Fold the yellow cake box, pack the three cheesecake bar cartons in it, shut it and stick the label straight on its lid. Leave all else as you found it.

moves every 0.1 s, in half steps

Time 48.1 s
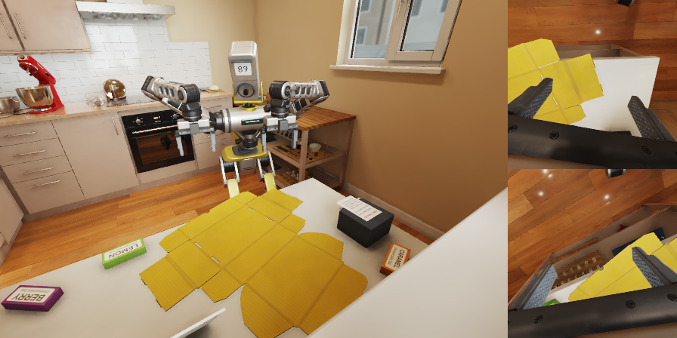C527 R443579451500600500596500526110e393525502 L522579452500600500596500527110e568536506

hold
B500500497
B500500490
B500500481
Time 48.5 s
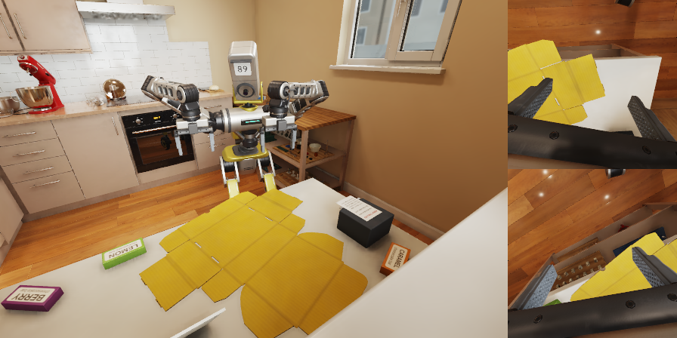C527 R441579452500600500597500525110e392525504 L520579451500600500597500525110e567536505

B500500471
R498500500 L498500500 B500500462
B500500453
B500500445
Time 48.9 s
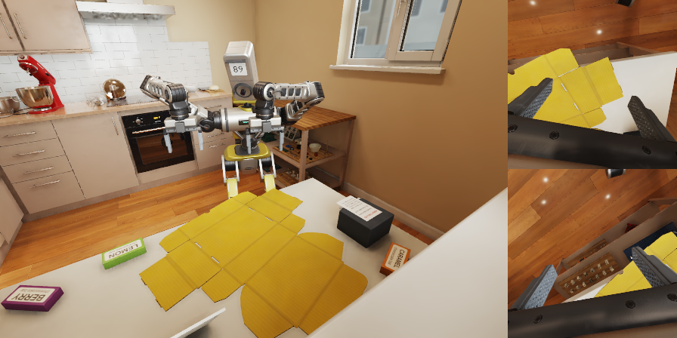C527 R428579458500600500599500513110e386525514 L505579448500600500599500513110e560536497

B500500438
R498500502 L498500500 B500500432
B500500427
B500500423
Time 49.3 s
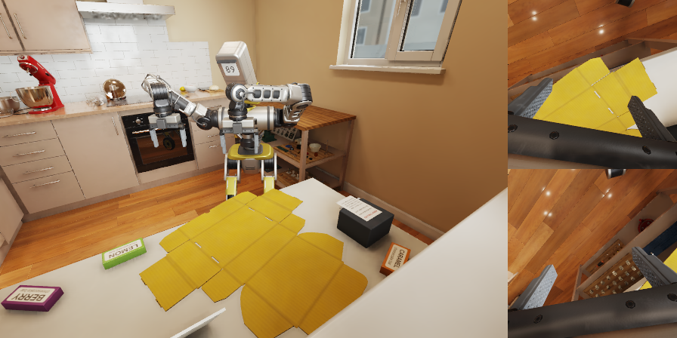C527 R407579473500600500600500492110e378525536 L481579447500600500600500492110e545536484

B500500420
B500500418
B500500418
B500500419
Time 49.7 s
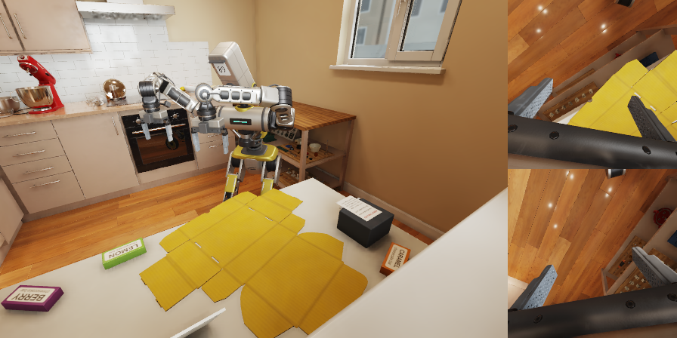C527 R390579493500600500596500471110e375525563 L456579451500600500596500471110e524536472

B500500421
B500500424
B500500429
B500500434
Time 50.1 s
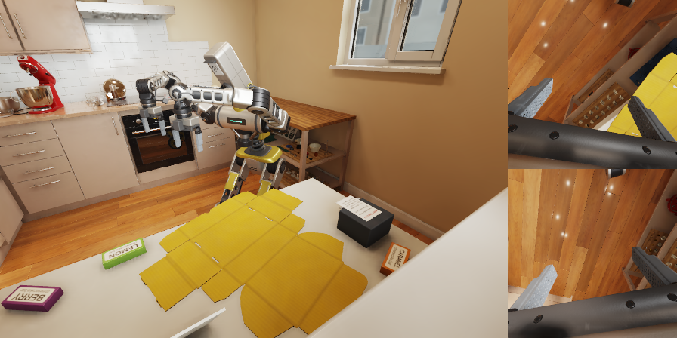C527 R375579520500600500585500448110e377525589 L429579463500600500585500448110e503536466

B500500441
B500500448
R500500498 L500500498 B500500456
B500500465
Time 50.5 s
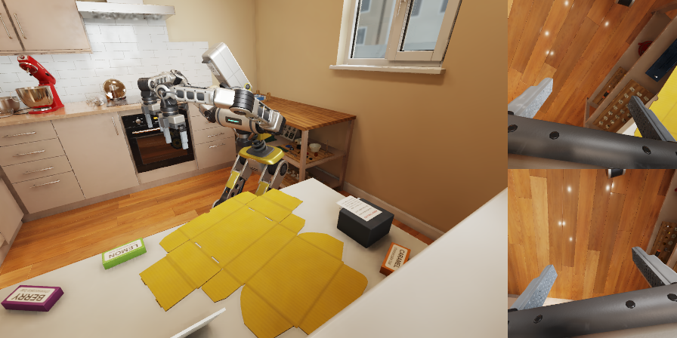C527 R370579537500600500576500436110e383525606 L415579473500600500577500436110e487536465

B500500474
L502500500 B500500484
R502500498 L504500497 B501500493
L502500498 B506500499
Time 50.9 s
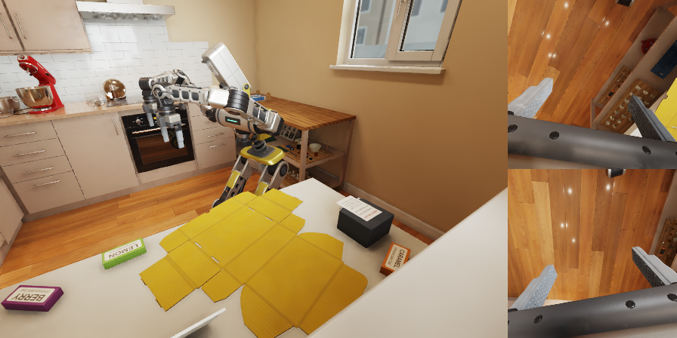C527 R369579541500600500574500433110e385525612 L411579475500600500574500433110e482536465

B515500501
B527500500
B539500500
B548500500
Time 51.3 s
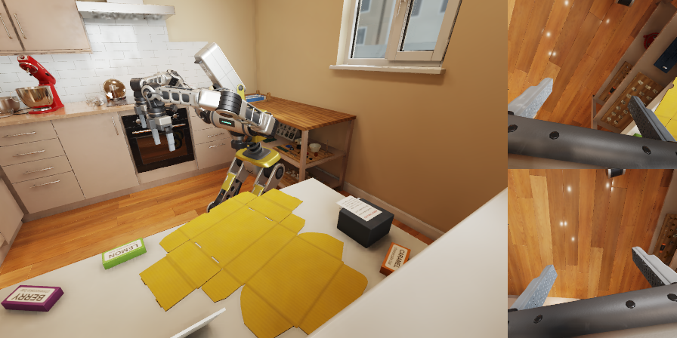C527 R360579531500600500574500433110e378525604 L403579466500600500574500433110e475536458

B556500500
B561500500
B565500500
B566500500
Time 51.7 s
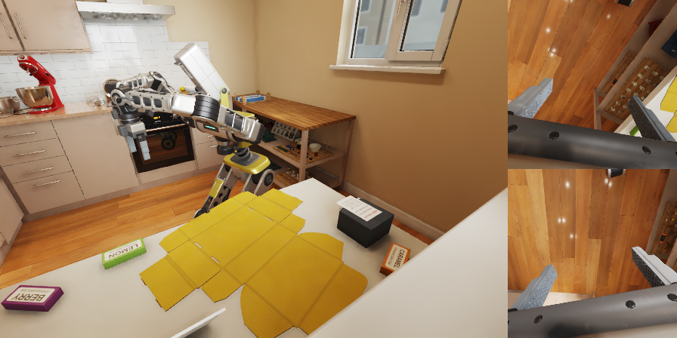C527 R342579512500600500574500433110e361525585 L385579446500600500574500433110e458536439

B566500500
B564500500
B559500500
B553500500
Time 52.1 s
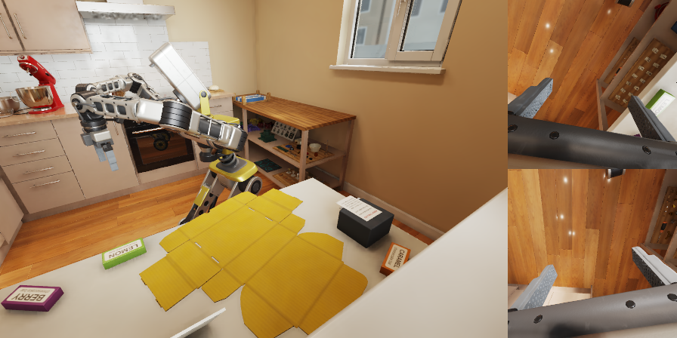C527 R326580494500600500574500433110e342525564 L369579428500600500574500433110e439536418

B545500501
B535500501
B524500500
B513500500
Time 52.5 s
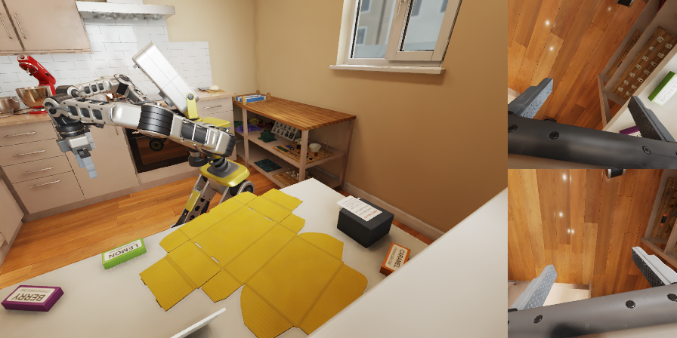C527 R315580481500600500574500433110e332525552 L357579416500600500574500433110e429536406

B504500501
B499500507
B499500514
B500500522
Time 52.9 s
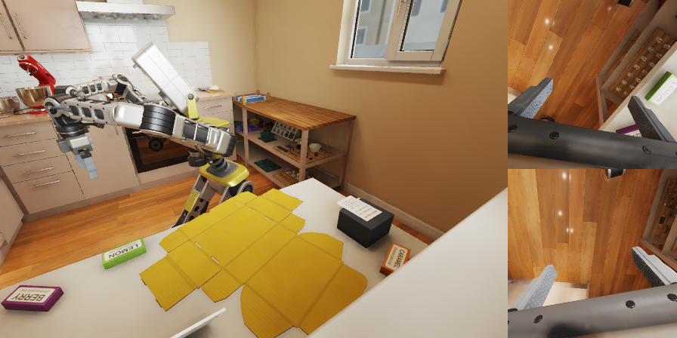C527 R315579478500600500576500435110e330525550 L360579414500600500576500435110e430536406

R500500498 B501500530
R500500498 L502500500 B501500537
B500500544
B500500550
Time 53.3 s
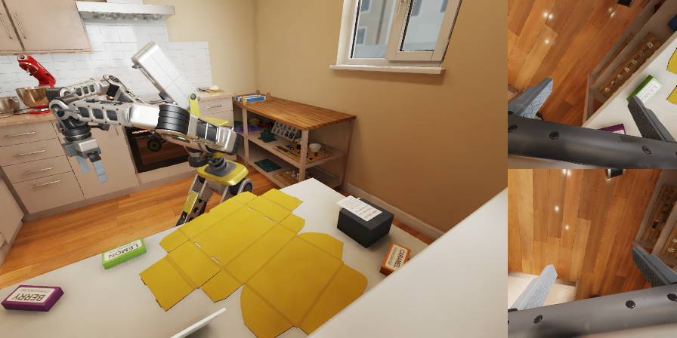C527 R319579464500600500583500444110e326525538 L371579406500600500583500445110e441536406

B500500556
L502500498 B500500561
B500500567
R502500500 B500500571
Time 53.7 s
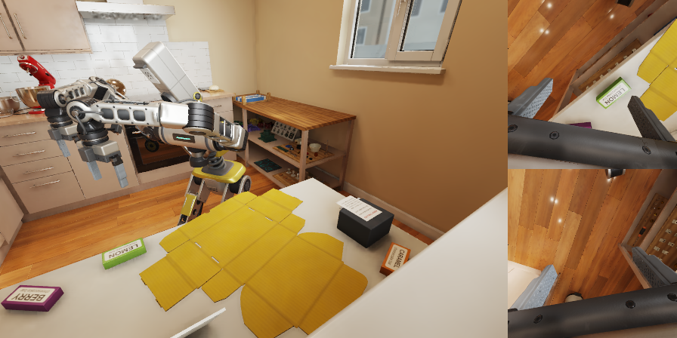C527 R329579443500600500592500461110e322525518 L391579395500600500592500461110e459536409

B500500575
B500500578
B500500581
B500500583
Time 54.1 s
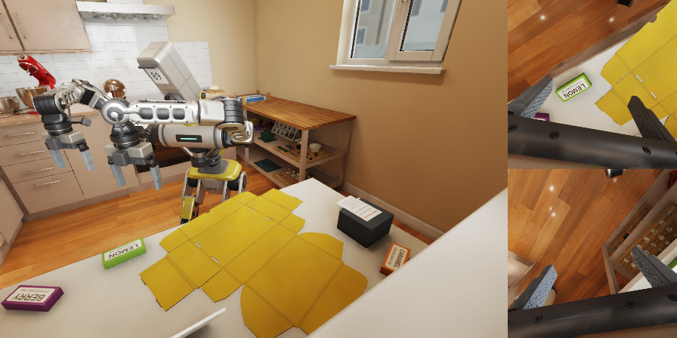C527 R344580423500600500598500480110e321525492 L414579389500600500598500481110e480536417

B500500585
B500500585
B500500585
B500500584
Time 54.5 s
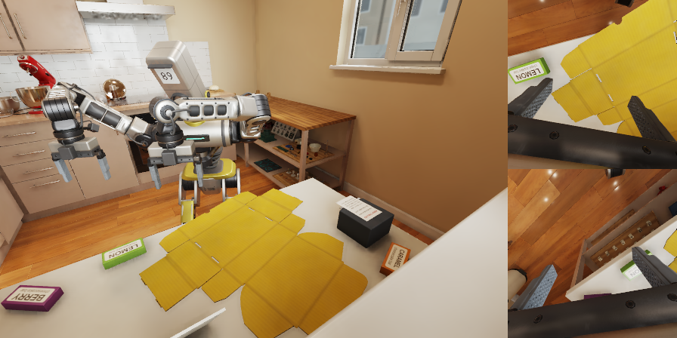C527 R370580401500600500600500509110e328525464 L448579388500600500600500509110e500536431

B500500582
B500500580
R500500500 B500500577
B500500573
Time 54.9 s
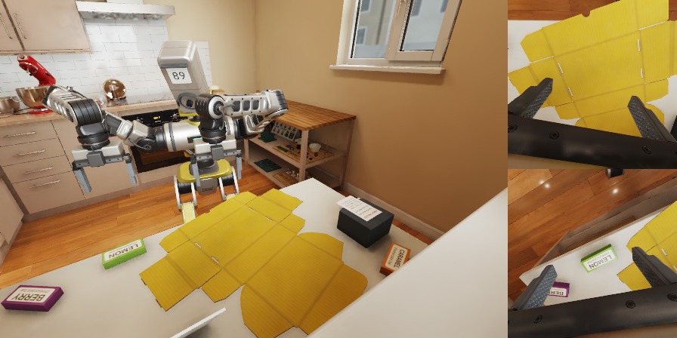C527 R396580389500600500595500532110e341525440 L474579395500600500595500532110e516536449

B500500569
B500500565
B500500559
B500500553
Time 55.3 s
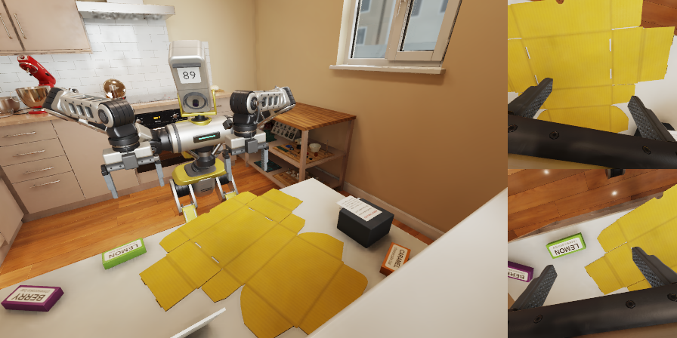C527 R418580384500600500587500549110e355525423 L494579404500600500587500550110e525536466

B500500547
B500500541
R498500500 L498500498 B500500534
B500500526
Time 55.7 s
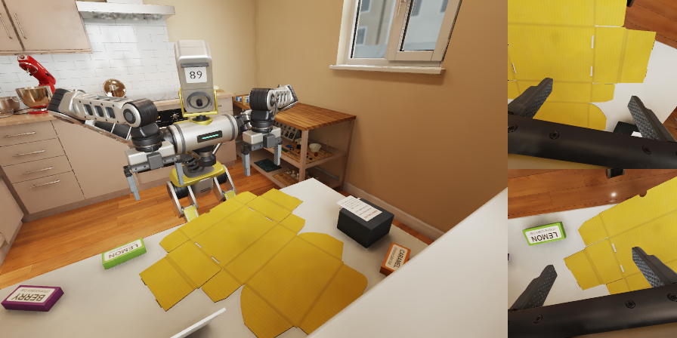C527 R431579383500600500581500558110e366525414 L504579411500600500581500559110e529536478

B500500518
B500500511
R498500500
hold
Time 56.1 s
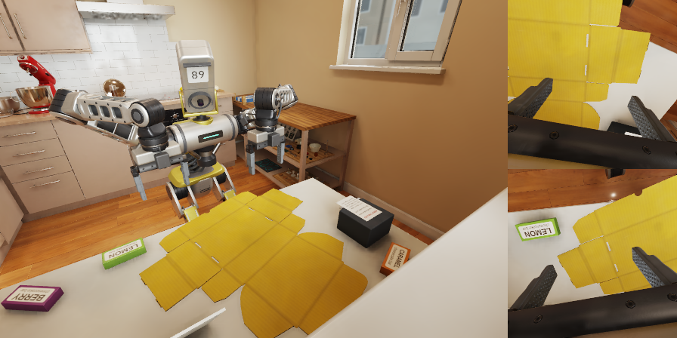C527 R435579383500600500579500561110e369525411 L508579414500600500579500562110e530536482

hold
hold
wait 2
L501504496498502500500
L504510489494504501500
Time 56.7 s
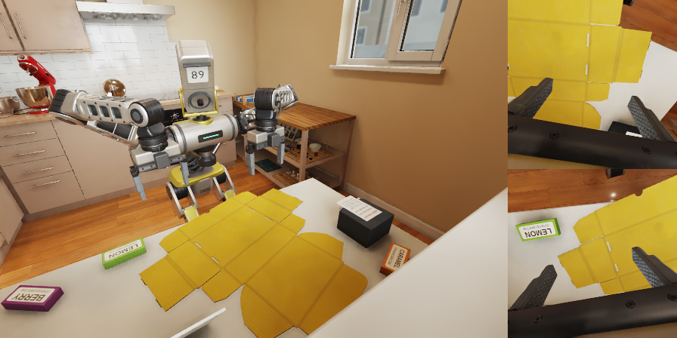C527 R435579383500600500579500561110e369525411 L508580413500600499579501561110e530536481

L505518483490504500500
L508524474488506500500
L509528468484510501500
L509532462480512500500
